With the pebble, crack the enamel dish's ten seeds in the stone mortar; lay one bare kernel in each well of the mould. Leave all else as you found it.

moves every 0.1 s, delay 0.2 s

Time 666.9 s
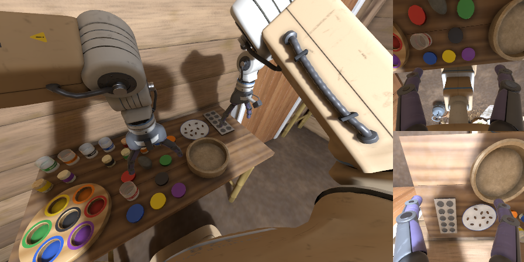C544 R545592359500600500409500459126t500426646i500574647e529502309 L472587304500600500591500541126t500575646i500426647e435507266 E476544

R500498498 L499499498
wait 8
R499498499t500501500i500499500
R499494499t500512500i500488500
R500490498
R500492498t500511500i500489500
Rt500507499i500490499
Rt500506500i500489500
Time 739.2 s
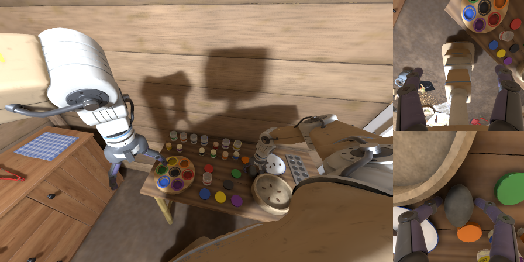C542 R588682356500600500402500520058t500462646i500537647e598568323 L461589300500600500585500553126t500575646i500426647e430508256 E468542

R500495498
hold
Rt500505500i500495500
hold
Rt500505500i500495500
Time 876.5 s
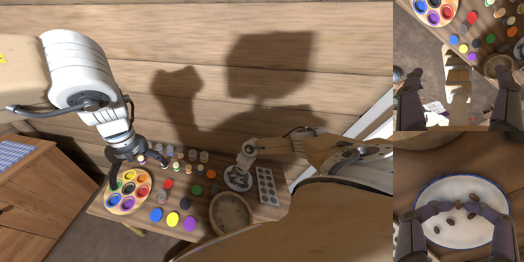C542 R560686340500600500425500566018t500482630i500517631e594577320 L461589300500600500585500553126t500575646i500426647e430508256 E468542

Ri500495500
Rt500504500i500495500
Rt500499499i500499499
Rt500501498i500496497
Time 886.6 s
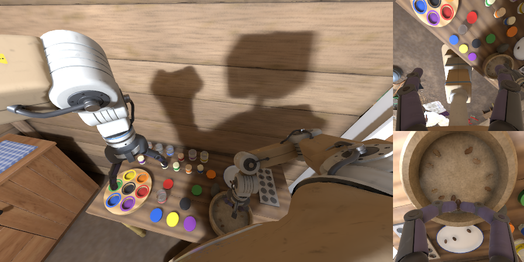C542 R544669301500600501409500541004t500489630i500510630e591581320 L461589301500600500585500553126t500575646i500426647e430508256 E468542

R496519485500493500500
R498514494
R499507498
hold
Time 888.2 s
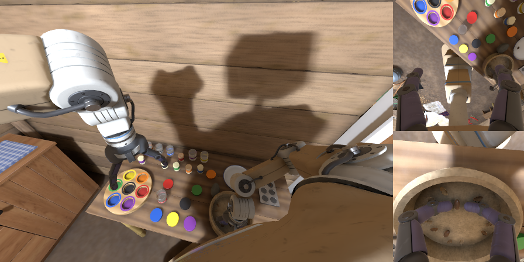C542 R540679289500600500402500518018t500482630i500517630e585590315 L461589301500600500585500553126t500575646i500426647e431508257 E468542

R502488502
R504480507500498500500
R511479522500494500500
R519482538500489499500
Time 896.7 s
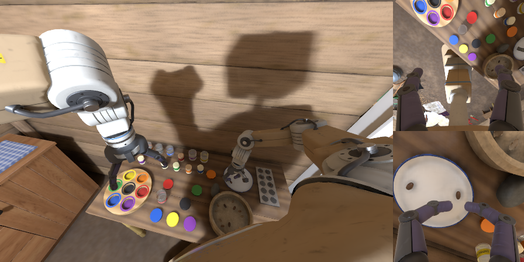C542 R553676341500600500405500469018t500482630i500517630e592572324 L461589300500600500585500553126t500575646i500426647e430508256 E468542

R499521499500498500500
R500520499
R500513499
R503505499
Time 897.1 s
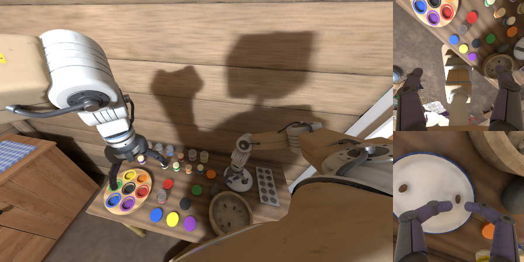C542 R553682341500600499405500467018t500482630i500517630e590575324 L461589300500600500585500553126t500575646i500426647e430508256 E468542

R506501500
R507500501
R506501501
R507501501
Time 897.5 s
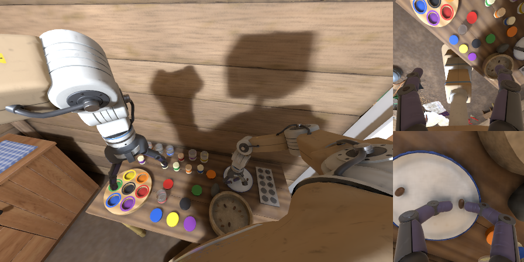C542 R554685342500600500405500467018t500482630i500517630e589577323 L461589300500600500585500553126t500575646i500426647e430508256 E468542

R507501502
R504501501
R501499499
R500498498
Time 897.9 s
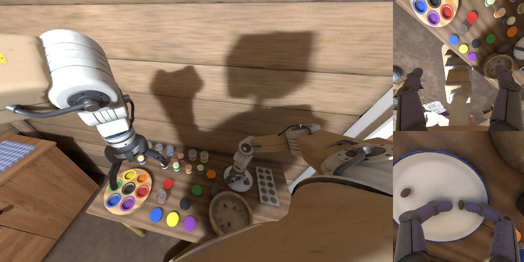C542 R557686343500600500405500467018t500482630i500517630e590577322 L461589301500600500585500553126t500575646i500426647e430508256 E468542

Rt500506500i500495500
hold
hold
Rt500503500i500495500
Rt500503500i500495500
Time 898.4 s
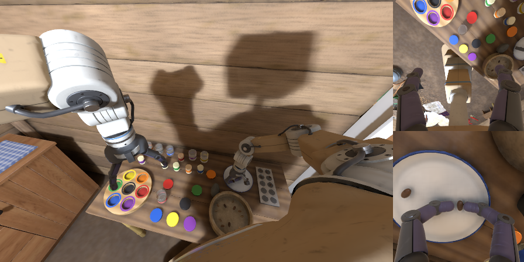C542 R557686343500600500405500467011t500486630i500515630e591577322 L461589300500600500585500553126t500575646i500426647e430508256 E468542

Rt500499499i500498499
Rt500501498i500496497
Rt500503497i500494495
Ri500494496
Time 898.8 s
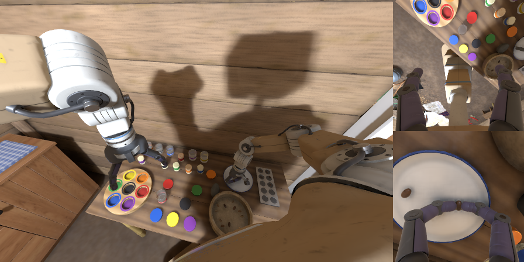C542 R557686343500600500405500467007t500488630i500512631e591577322 L461589300500600500585500553126t500575646i500426647e430508256 E468542

R500494498t500505498i500493497
R500490499
R500484499i500494498
R499481499
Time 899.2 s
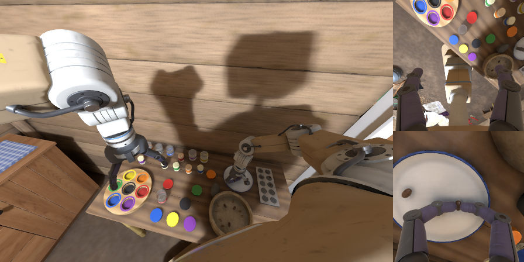C542 R557685343500600500405500467005t500489629i500510629e591576322 L461589300500600500585500553126t500575646i500426647e430508256 E468542

R500487499t500504498i500493497e502492504
hold
hold
hold
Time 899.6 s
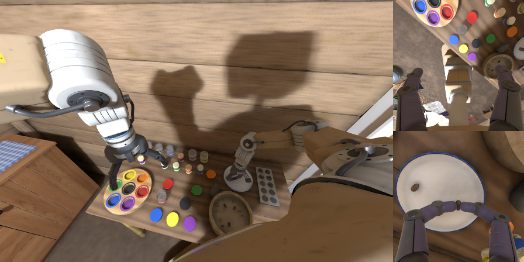C542 R557679343500600500405500467004t500489629i500510630e593573323 L461589300500600500585500553126t500575646i500426647e430508256 E468542

R498489487500497500500
R496479474500492500500
R494475458500485500500
R493476446500479500500
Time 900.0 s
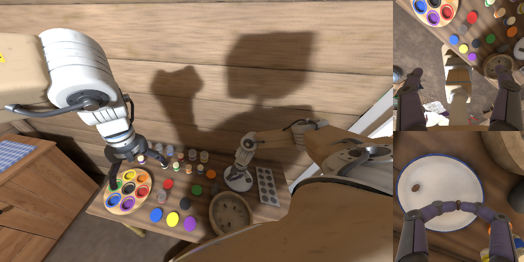C542 R557678341500600500406500466004t500489629i500510630e594571323 L461589300500600500585500553126t500575646i500426647e430508256 E468542

R492482439500475500500
R491490436500473500500
R490500436499474500500
R492509443499478500500
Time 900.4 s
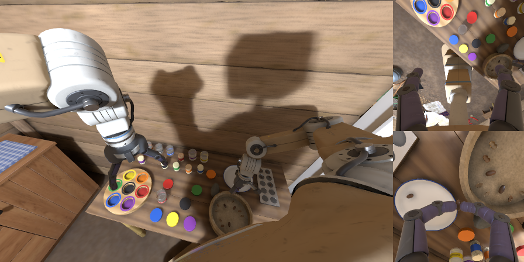C542 R554668320500600501420500440004t500489629i500510630e600568321 L461589300500600500585500553126t500575646i500426647e430508256 E468542

R494517457499484500500
R496522470500489500500
R498521484
R500515494500499500500e496505498
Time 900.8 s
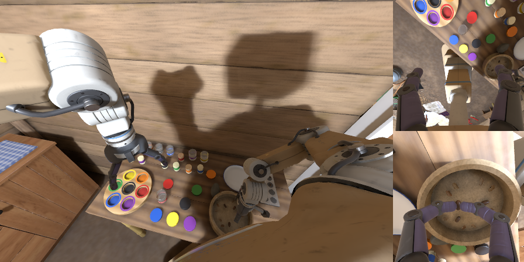C542 R551672297500600500444500417004t500489629i500510630e596578319 L461589301500600500585500553126t500575646i500426647e430508257 E468542

R499507499e497501501
R499501500
hold
hold
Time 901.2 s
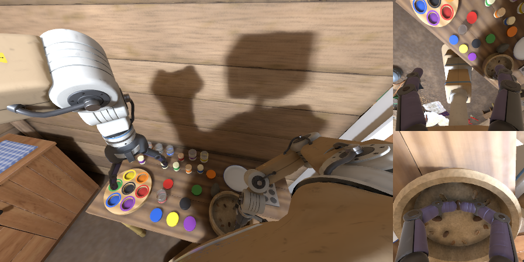C542 R550679293500600500448500415004t500489629i500510630e594582317 L461589301500600500585500553126t500575646i500426647e430508257 E468542

Rt500503499i500496498
Rt500500499i500499500
Rt500498500i500502500
Rt500495500i500505500
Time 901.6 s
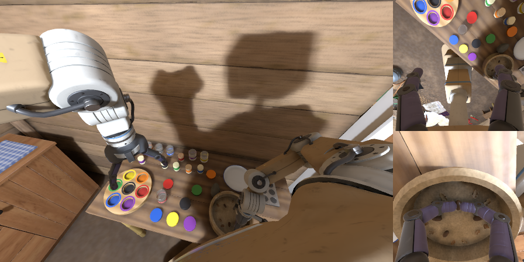C542 R550679293500600500448500415004t500489629i500510630e595582317 L461589301500600500585500553126t500575646i500426647e430508257 E468542

Rt500494500i500507500
hold
R500498498t500498501
hold
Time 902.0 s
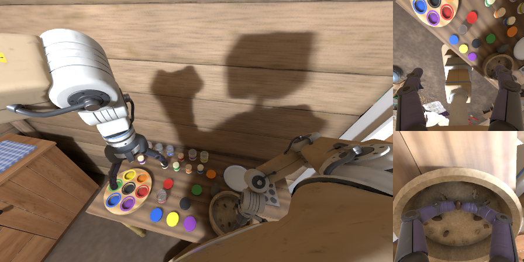C542 R550679293500600500447500415012t500485629i500514630e595582317 L461589301500600500585500553126t500575646i500426647e430508257 E468542

hold
hold
R500492500
R501480501
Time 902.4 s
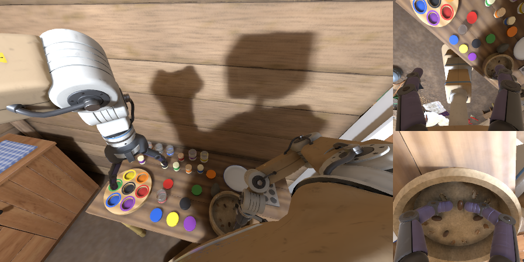C542 R550679293500600500447500415018t500483630i500517630e595582316 L461589301500600500585500553126t500575646i500426647e430508257 E468542

R506475512500507500500
R516480529500520500500
R523487542500531500500
R524494544500537500500
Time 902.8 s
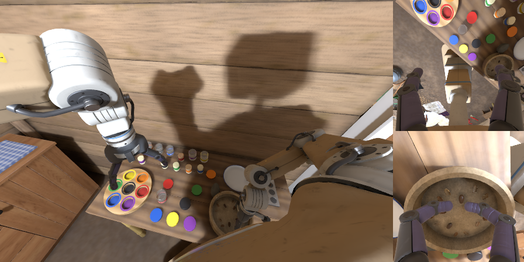C542 R552673295499600500444500417018t500483630i500517630e597578318 L461589301500600500585500553126t500575646i500426647e430508257 E468542

R523497544500540500500
R521499540500540500500
R521501540500541499500
R522503540500541499500
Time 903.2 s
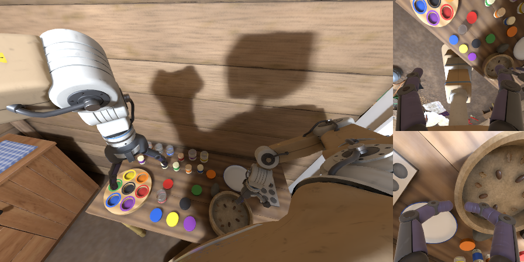C542 R562670314499600500410499457018t500483630i500517630e606566317 L461589301500600500585500553126t500575646i500426647e430508256 E468542

R522504541501539500500
R521506539501533500500
R519508534501526500500
R514508526501518500500
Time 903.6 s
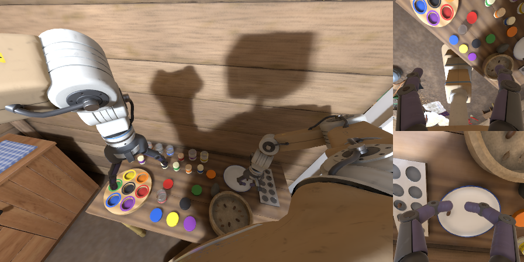C542 R571672333500600500401500517018t500483630i500517630e608563317 L461589301500600500585500553126t500575646i500426647e430508256 E468542

R508505515500510500500
R503501505
hold
hold
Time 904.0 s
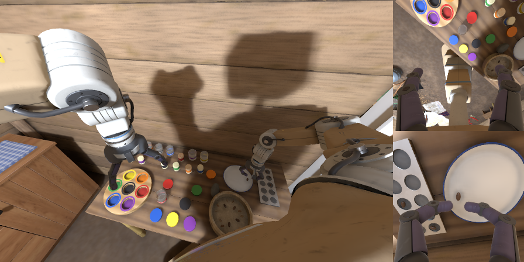C542 R577675345499600499411500545018t500483630i500517630e605566318 L461589300500600500585500553126t500575646i500426647e430508256 E468542

hold
R500510499
R500520500501500499500e487513504
R499518500
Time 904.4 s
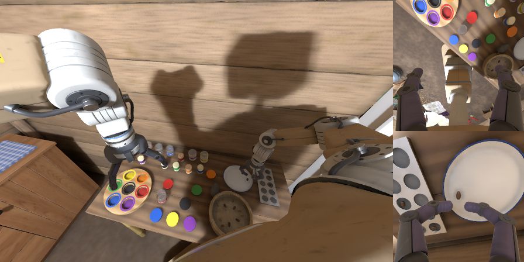C542 R578675345499600500411500546018t500483630i500517630e605566318 L461589300500600500585500553126t500575646i500426647e430508256 E468542

R499512500
R497506500
R494502501
R492500502
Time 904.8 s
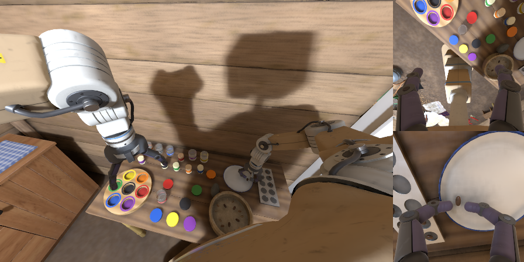C542 R578684346500600500411500546018t500483630i500517630e601571319 L461589300500600500585500553126t500575646i500426647e430508256 E468542

R492500502
R492501503
R493501503
R495500501
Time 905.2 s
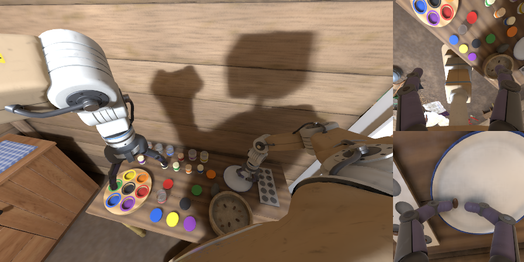C542 R575685347500600500411500546018t500483630i500517630e599572320 L461589300500600500585500553126t500575646i500426647e430508256 E468542

hold
hold
Rt500506500i500496501
hold
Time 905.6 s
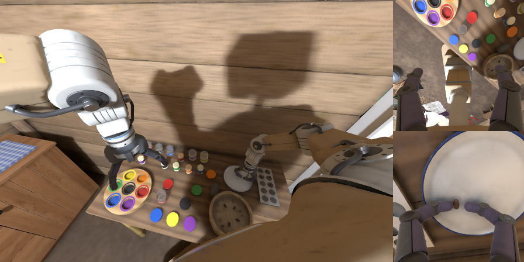C542 R573686348500600500411500545018t500483630i500517630e597574320 L461589300500600500585500553126t500575646i500426647e430508256 E468542

Ri500495500
Rt500504500i500495500
Ri500494500
Rt500500499i500498499
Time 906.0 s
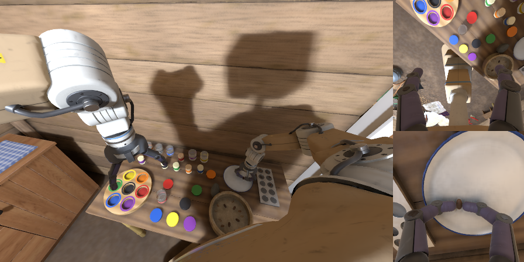C542 R573686348500600500411500546009t500488630i500514631e597574320 L461589300500600500585500553126t500575646i500426647e430508256 E468542

Rt500501497i500495496
Rt500503496i500492494
Ri500493496
R500494498t500505498i500493497
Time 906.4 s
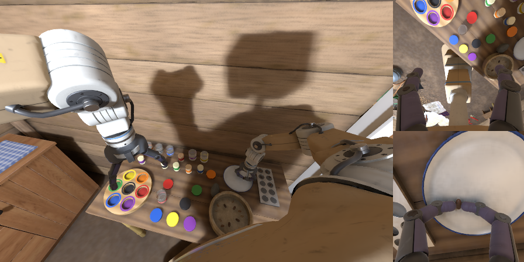C542 R573686348500600500411500546007t500488630i500511630e597574320 L461589300500600500585500553126t500575646i500426647e430508256 E468542

R500490498
R500485499i500493497
R499482499
R500486499
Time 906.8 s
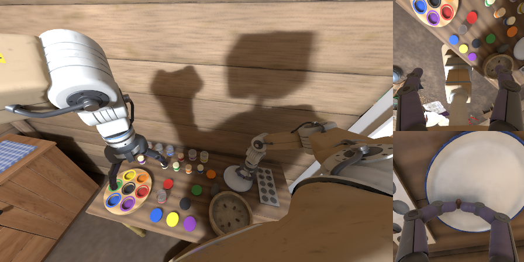C542 R573683348500600500411500545004t500489629i500510630e598572320 L461589300500600500585500553126t500575646i500426647e430508256 E468542

hold
hold
hold
R492490490500493500500
R484482480500484500500
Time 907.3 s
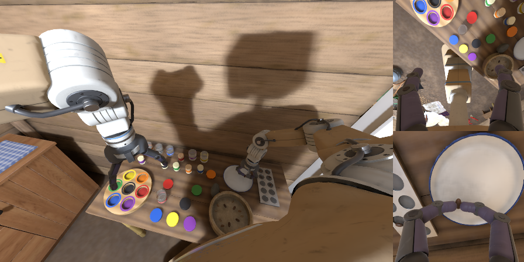C542 R573679348500600500411500546004t500489630i500510630e600570320 L461589300500600500585500553126t500575646i500426647e430508256 E468542

R478479471500473500500
R474480466500465500500
R472483466499461500500
R474488468499461500500
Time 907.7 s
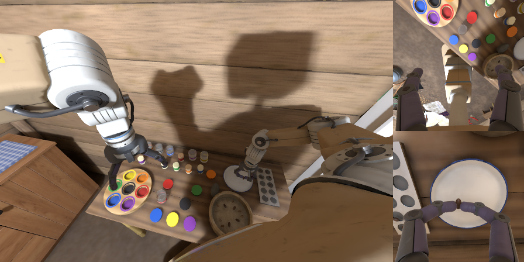C542 R567674341500600501403500524004t500489630i500510630e602567320 L461589300500600500585500553126t500575646i500426647e430508256 E468542

R475492469500461500500
R475493469500460500500
R476495470500461500500e482508508
R476497469500461500500
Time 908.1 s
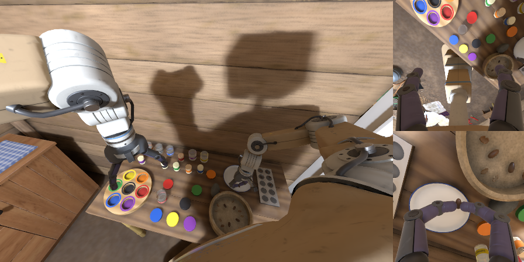C542 R556668327500600501406500465004t500489630i500510630e600567322 L461589301500600500585500553126t500575646i500426647e430508256 E468542

R475499469499461499500
R474502468499461499500
R472506466500462500500
R473511466500465500500
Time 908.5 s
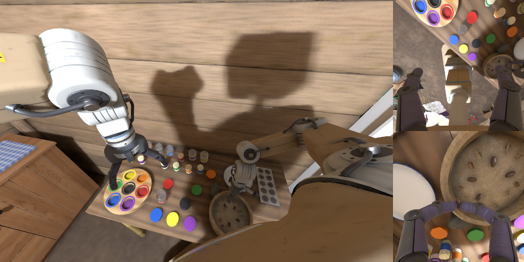C542 R545667314500600500443500418004t500489630i500510630e592572325 L461589301500600500585500553126t500575646i500426647e430508256 E468542

R478517471500472500500i500492496
R485520480500480500500
R492518488500489500500
R498513495
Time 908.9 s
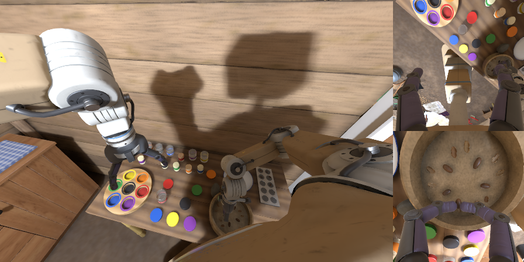C542 R534673301500600500492500400004t500489630i500510630e578582324 L461589301500600500585500553126t500575646i500426647e431508256 E468542

R500506498
hold
R499499500
hold
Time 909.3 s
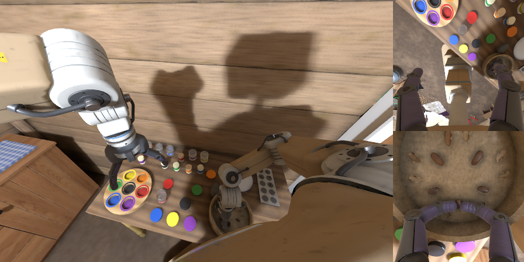C542 R532679298500600500502500400004t500489630i500510630e575586322 L461589301500600500585500553126t500575646i500426647e431508256 E468542

hold
hold
hold
hold
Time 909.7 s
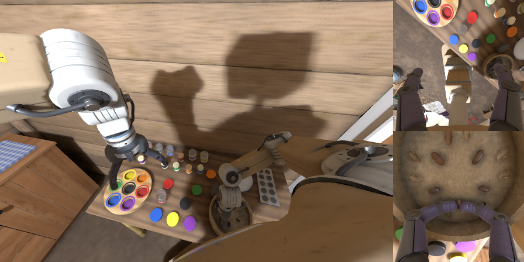C542 R532679298500600500501500400004t500489630i500510630e575586322 L461589301500600500585500553126t500575646i500426647e431508257 E468542

Rt500502499i500496498
Rt500500499i500499500
Rt500498500i500502500
Rt500495500i500504500
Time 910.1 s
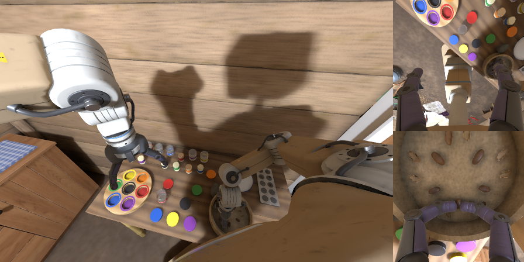C542 R532679298500600500501500400004t500489630i500510630e575586322 L461589301500600500585500553126t500575646i500426647e431508257 E468542

Rt500494501i500507500
Rt500494500i500507500
R500498498t500498500i500504500
hold
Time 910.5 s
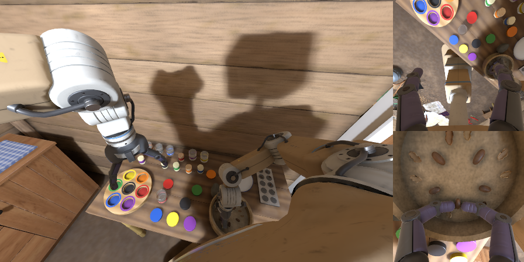C542 R532679298500600500501500400012t500485630i500513630e575586322 L461589301500600500585500553126t500575646i500426647e431508256 E468542

hold
hold
R499493500500504500500
R497484501500510500500
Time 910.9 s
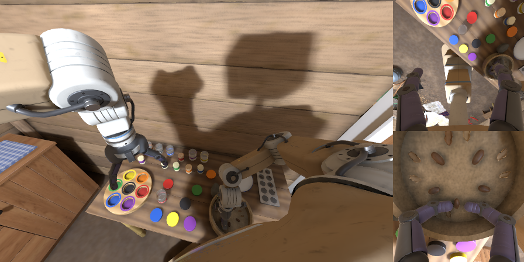C542 R532679298500600500501500400018t500483630i500517630e575586322 L461589301500600500585500553126t500575646i500426647e431508256 E468542

R495480503500519500500t500489501i500511500
R493482504500529500500t500482505i500521508
R493485504500535500500t500481507e492493506
R492487505500537500500i500513507e488489510
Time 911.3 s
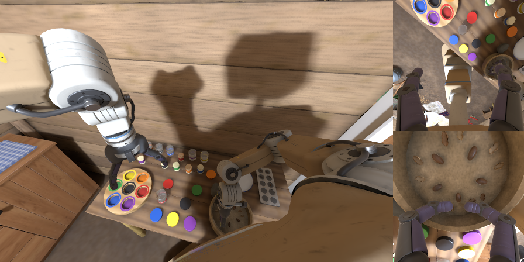C542 R531674299500600500485500401021t500481630i500518630e575584323 L461589301500600500585500553126t500575646i500426647e431508256 E468542

R493488505500537499500t500495503e486486512
R493489505500538499500e485485512
R493489505500539500500e488486510
R493489505500539500500e489487509
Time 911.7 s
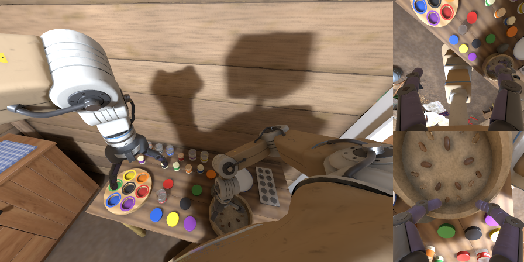C542 R528669302500600500436500423058t500462637i500537638e571580327 L461589301500600500585500553126t500575646i500426647e431508256 E468542

R492489504500537500500e488486509
R491489505500538500500t500499501e489487508
R490490507500536500500e490487507
R489490509500533500500e490487506
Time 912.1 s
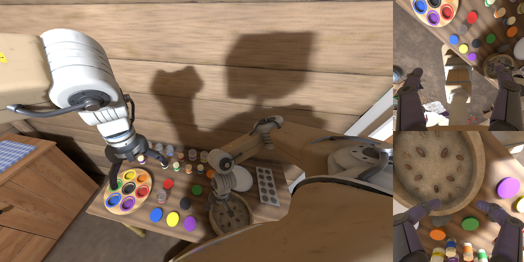C542 R525665304500600500407500464059t500463637i500538639e565574331 L461589301500600500585500553126t500575646i500426647e431508256 E468542

R490492507500525500500e492491504
R496496502500512500500
R499498499500503500500
hold
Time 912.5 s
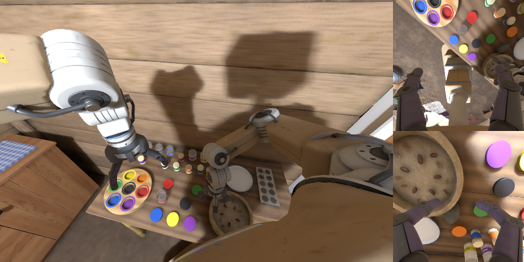C542 R521661308500600500402500517060t500461638i500538639e561570333 L461589301500600500585500553126t500575646i500426647e431508256 E468542

hold
Rt500498501i500502501
Rt500490506i500510506
Rt500477509i500522509
